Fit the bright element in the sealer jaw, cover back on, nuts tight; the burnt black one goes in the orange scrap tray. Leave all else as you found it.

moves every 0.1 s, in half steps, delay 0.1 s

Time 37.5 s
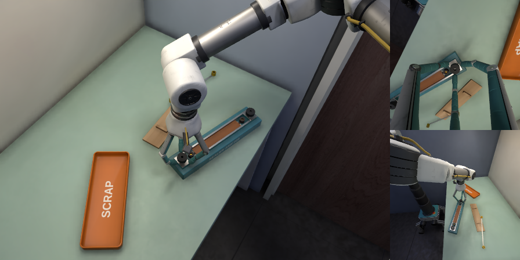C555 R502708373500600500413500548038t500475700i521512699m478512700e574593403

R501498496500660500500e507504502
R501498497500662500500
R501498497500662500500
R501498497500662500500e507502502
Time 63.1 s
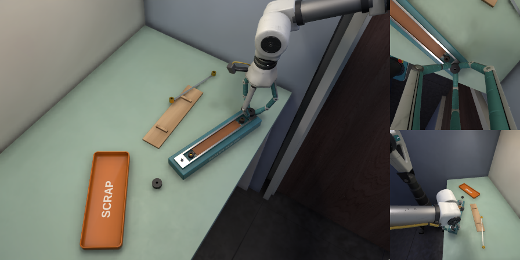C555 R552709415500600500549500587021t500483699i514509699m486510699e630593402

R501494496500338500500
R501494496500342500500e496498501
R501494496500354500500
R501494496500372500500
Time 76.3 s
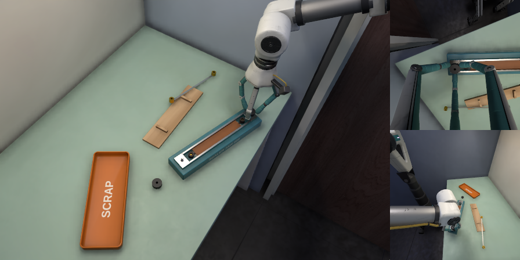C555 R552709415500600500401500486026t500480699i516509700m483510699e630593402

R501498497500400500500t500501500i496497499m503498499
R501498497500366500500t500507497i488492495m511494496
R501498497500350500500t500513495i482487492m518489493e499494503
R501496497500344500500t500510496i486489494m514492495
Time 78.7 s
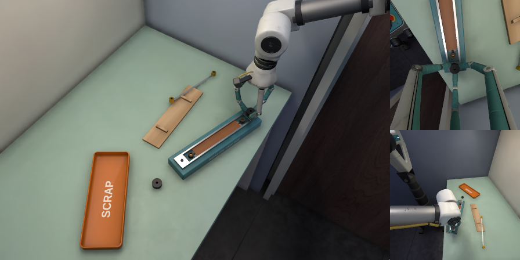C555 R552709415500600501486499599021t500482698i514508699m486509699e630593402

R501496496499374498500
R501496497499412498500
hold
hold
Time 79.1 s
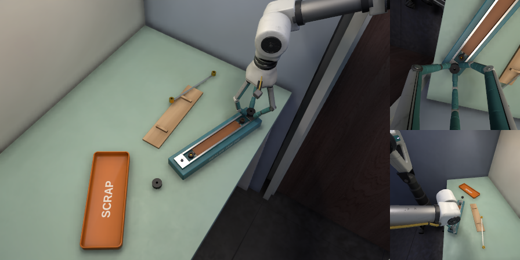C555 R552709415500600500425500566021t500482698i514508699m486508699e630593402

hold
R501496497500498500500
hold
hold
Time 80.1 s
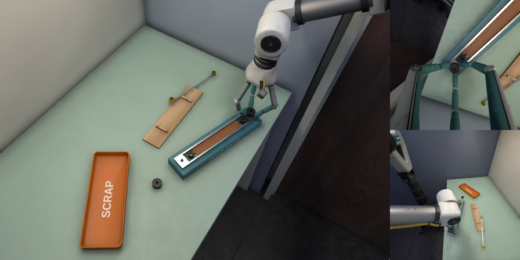C555 R552708415500600500420500560025t500480699i516509700m485509699e630593402

R501496496500552500500t500496500i505502500m495502500
R501498496500598500500i505503500m495502500
R501498497500632500500
R501496497500650500500t500499501
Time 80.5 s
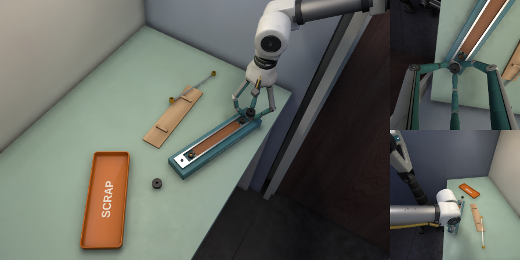C555 R552708415500600500442500581035t500476699i521512700m480512699e630593402

R501496497502658499500m499501501
R501496497502660499500
R499496496502662499500e498500501
R501498496501662502500
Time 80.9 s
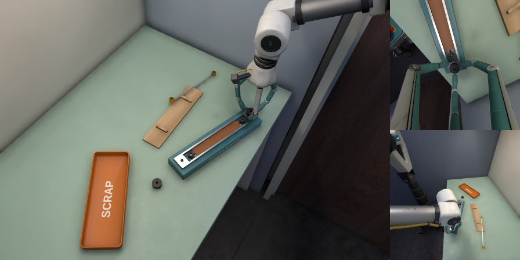C555 R552708415501600500522500598038t500475700i522512700m478513700e630593402

R499498498501662502500
R501498497501660502500
R501498497500660500500e496500501
R501496497500660500500
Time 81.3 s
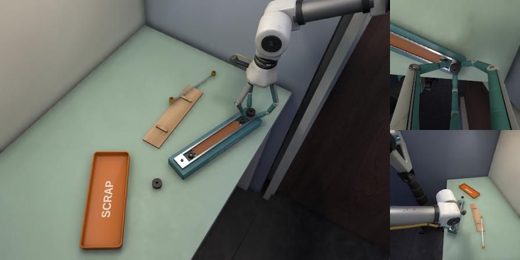C555 R552708415500600500589500547038t500475700i522512700m478513700e630593402

R501496496500662500500
R499496496502662499500
R501498496500662500500
R499498498500662500500
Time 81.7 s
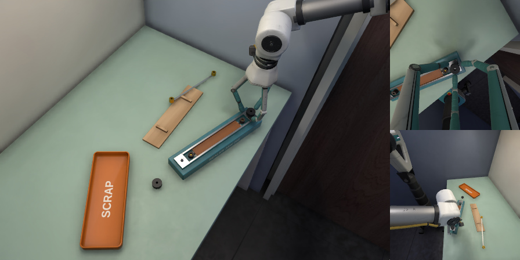C555 R552708415500600500593500462038t500475700i522512700m478513700e630593402

R501498497500662500500e496500501
R501496497500662500500
R499496498500660500500
R501498496500660500500
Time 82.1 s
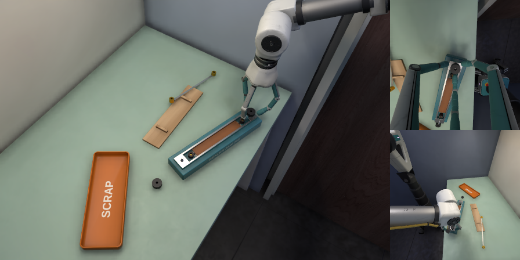C555 R552708415500600500531500405038t500475700i522512700m478513700e630593402

R501498497500660500500
R501496497500662500500
R501496497500662500500e497494503
R501498496500660500500
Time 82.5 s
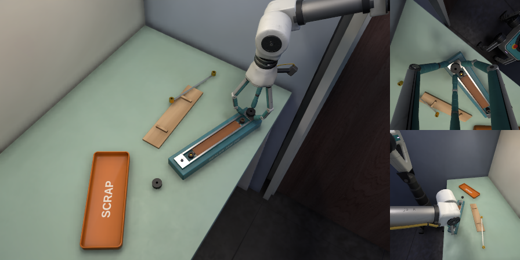C555 R552708415500600500448500415038t500475700i522512700m478513700e631594402

R499496496500646500500
R499496498500628500500
R501498497500588500500
R501498497500550500500
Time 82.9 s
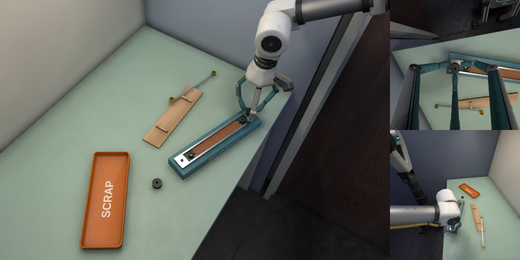C555 R552708415500600500403500475038t500475700i522512700m478513700e630593402

hold
hold
hold
hold
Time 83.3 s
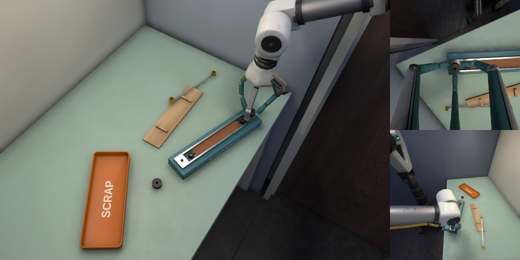C555 R552708415500600500401500489038t500475700i522512700m478513700e630593402

Rt500503500i497499500m503498500
R501498496500498500500t500505500i495497500m505497500
R501498496500494500500t500505500m505497500
R501498496500492500500t500505500i496497500m505497500
R501496496500488500500t500505500i495497500m505497500
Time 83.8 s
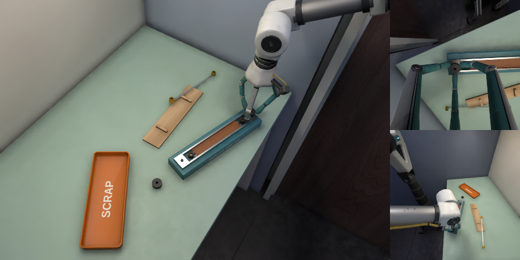C555 R552708415500600500401500489028t500480700i518510700m483510700e630593402

R501496496500478500500t500501500m506497500
R501496496500440500500t500505498i495497498m507496497
R501498497500398500500t500511496i488492495m514492494
R501498497500366500500t500518494i481488491m522489490
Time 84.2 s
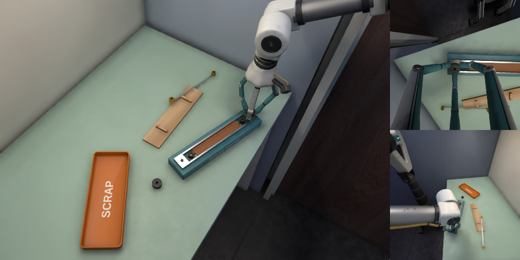C555 R552708415500600500403500476024t500481700i515509700m484508701e630593402

R501496497500350500500t500517494i481487491m522488490
R501496497502344499500m521488491
R501496497502342499500
R501496497500340500500i482486492e496498501
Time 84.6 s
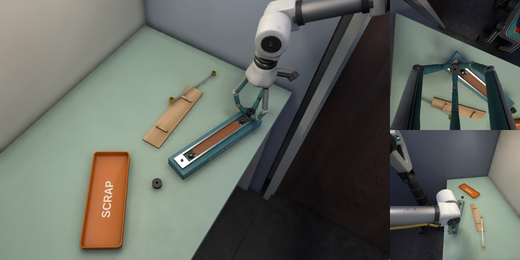C555 R552709415500600500445500416021t500483699i514509699m486509699e630594402

R501496497500340500500
R501496497500340500500
R501496497500340500500
R501494497500340500500
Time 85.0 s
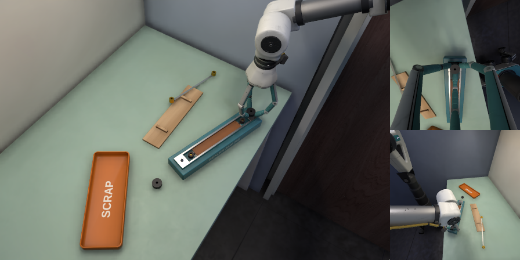C555 R552709415500600500528500404021t500483699i514509699m486509699e630593402

R501496497500340500500
R501496497500340500500e501494502
R501496497500340500500
R499494498500340500500
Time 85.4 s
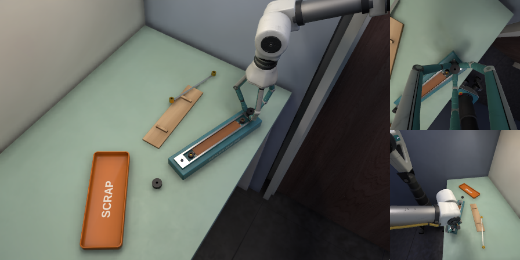C555 R553708415500600500591500458021t500483699i514509699m486509699e630593402

R499494498500340500500
R499494498500340500500
R499496498500340500500i482485492m521487491
R501496496500340500500
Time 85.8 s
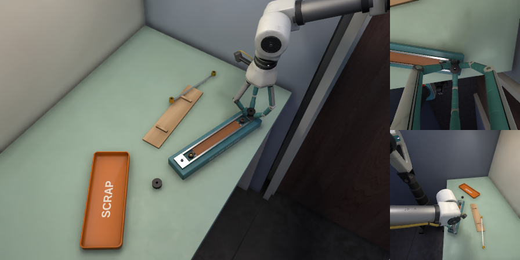C555 R553708415500600500591499542021t500483699i514509699m486509699e630593402

R501496496500340500500e500498500
R501494496500340500500
R501494496498340501500
R501496496500340500500
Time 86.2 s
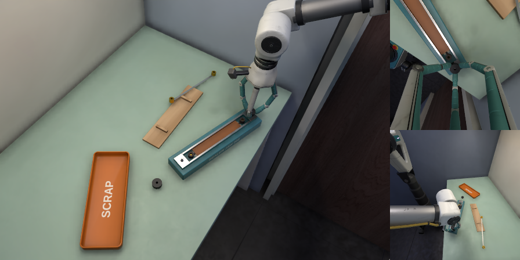C555 R553708415500600501528499596021t500483699i515509699m486509699e630593402

R501496496500342500500
R501496496500354500500
R501496496500374500500
R501494496500414500500e494498502
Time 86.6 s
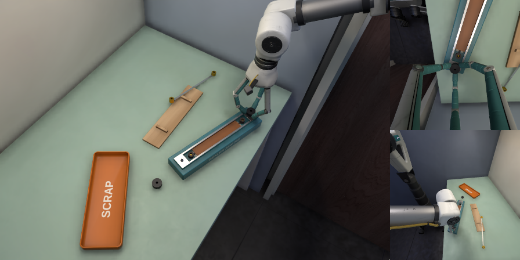C555 R552708415500600500447500585021t500483699i514509699m486509699e631593402

R501494496500452500500
hold
hold
hold
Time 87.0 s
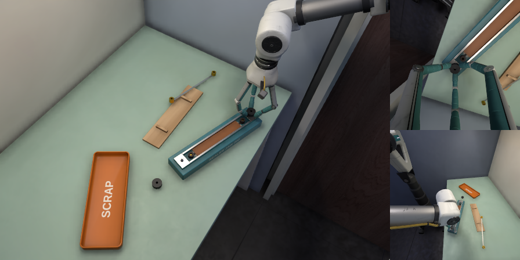C555 R552708415500600500420500560021t500483699i514509699m486509699e630593402

hold
Rt500512496i486488494m515489494
Rt500504499i495496498m505496498
R499494498500502500500t500499500i501500500m500501500
Rt500499500i501501500m499501500
R501496497500504500500t500499500i502501500m499501500
R501496497500514500500t500498500i502501500m498501500
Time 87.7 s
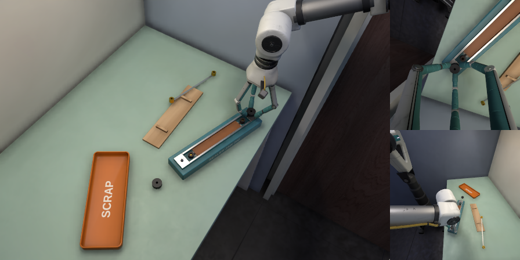C555 R552708415500600500420500559025t500481699i516510699m484510700e630593402

R501496497500552500500t500495500i505503500m495503500
R501498497500598500500t500494500m495503500
R501498497500634500500t500497500
R501498497500650500500t500499500
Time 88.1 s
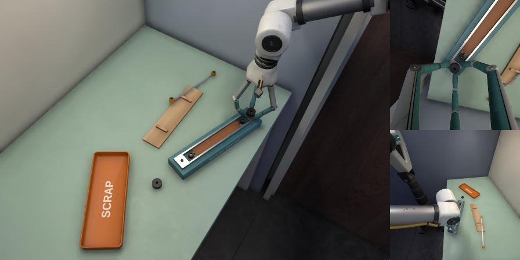C555 R552708415500600500434500576035t500476699i520512699m480512700e630593402

R501496496500658500500i501500500
R501496496500660500500e496500501
R499496496500660500500
R501498497500660500500
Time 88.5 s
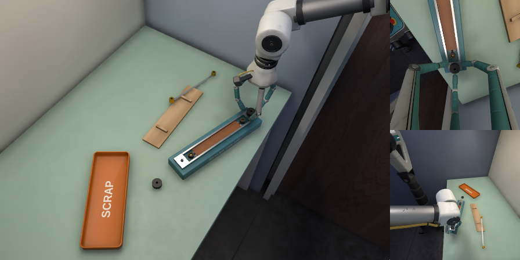C555 R552708415500600500511500599038t500475699i522513700m479513700e631593402

R501498497500662500500
R501498497500662500500
R501496497500662500500
R501496497500660500500e496500501
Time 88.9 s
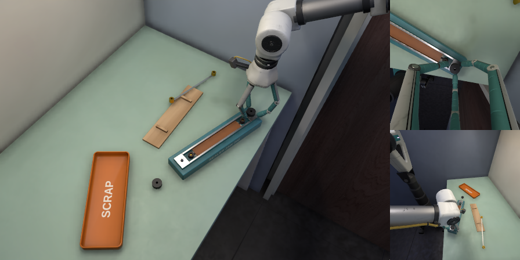C555 R552708415500600500583500556038t500475699i522513700m479513700e631593402

R501496497502660499500
R499496496502662499500
R501498496500662500500
R501498496500662500500
